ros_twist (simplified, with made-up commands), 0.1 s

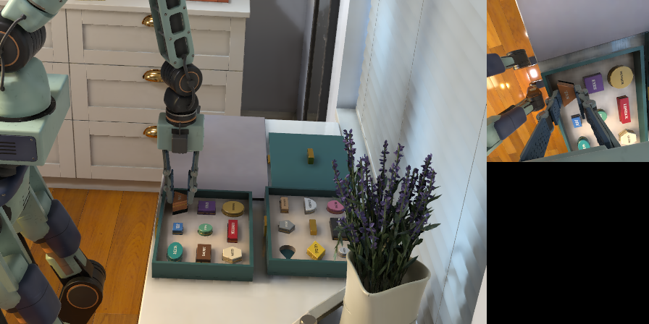R 362 13 63, 1 0 -100, 100 1 1, 29. Base. Camera 466 -1461 1015, 2 86 -51, 100 1 5

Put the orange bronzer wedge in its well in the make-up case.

twist: {linear: {x: -0.001, y: -0.001, z: -0.022}, angular: {x: 0.00, y: 0.00, z: 0.00}}
gripper: {position: 0.024}
cmd_vel: {linear: {x: 0.000, y: 0.000}, angular: {z: 0.00}}
